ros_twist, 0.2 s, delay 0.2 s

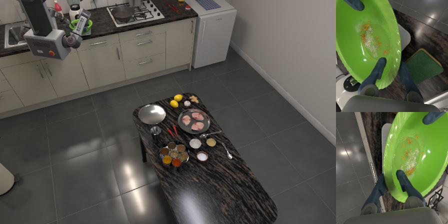R 503 -68 994, 35 35 -87, 61 61 50, 19. L 504 79 995, 35 -35 -87, -62 61 -50, 25. Base. Camera -1551 -1377 2305, 64 13 -76, 20 -98 1

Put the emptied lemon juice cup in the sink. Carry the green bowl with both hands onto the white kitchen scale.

right_twist: {linear: {x: -0.006, y: -0.009, z: 0.010}, angular: {x: 0.00, y: 0.00, z: 0.00}}
right_gripper: {position: 0.037}
left_twist: {linear: {x: -0.005, y: 0.005, z: 0.011}, angular: {x: 0.00, y: 0.00, z: 0.00}}
left_gripper: {position: 0.037}
cmd_vel: {linear: {x: 0.000, y: 0.000}, angular: {z: 0.00}}
